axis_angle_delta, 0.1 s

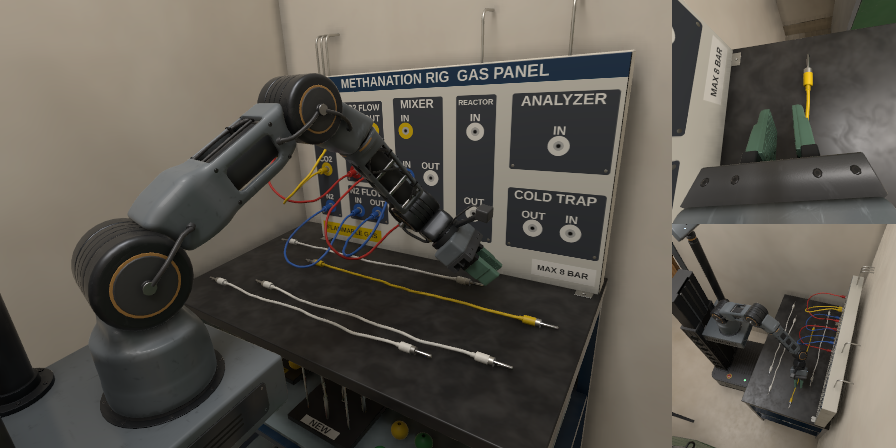R 598 -267 80, 15 -74 -65, -99 -11 -10, 22. Base. Camera -157 -483 485, 74 57 -35, 58 -81 -10

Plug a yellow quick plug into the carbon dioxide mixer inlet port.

position: -1.5 -1.3 -1.2; rotation: -0.56 0.37 -0.74 9.1
base: 0.0 0.0 0.0
